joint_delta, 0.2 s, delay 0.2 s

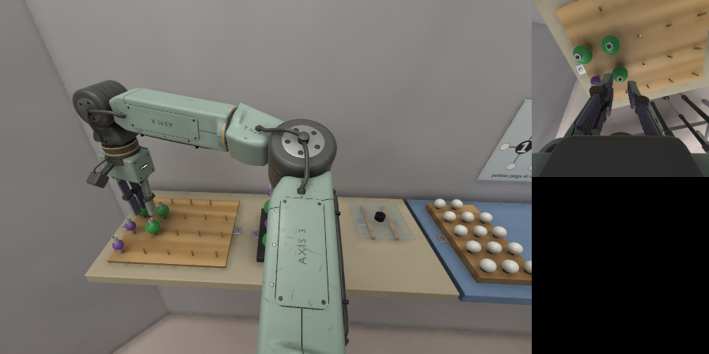R joints 8 111 -85 87 -69 96 -84, 649 334 107, 0 -1 -100, -26 -97 1, 24. Torso joints 605. Camera 244 9 501, 81 8 -58, 9 -100 0

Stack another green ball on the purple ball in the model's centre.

R502487490512487483505500
